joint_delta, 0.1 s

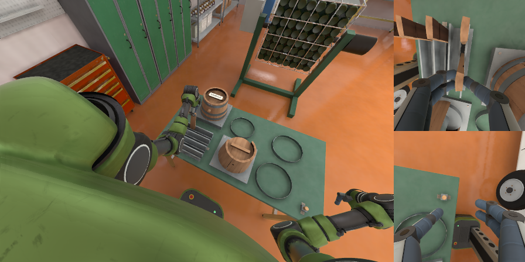R joints 43 13 99 14 -92 120, 427 -575 265, -23 -26 -94, -93 -24 30, 59, tips 0 -39 145, 12 37 146, -12 37 146. L joints 16 25 73 7 -71 166, 623 364 209, -21 -1 -98, 98 3 -21, 8, tips 0 13 144, 12 -13 146, -12 -12 146. Torso joints 784. Base. Camera 93 33 1003, 44 25 -86, 50 -87 0

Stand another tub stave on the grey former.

R500500500500500500501t500500500i500500500m500500500 L452500569503428492492t500489496i500509497m500509496 B500500500
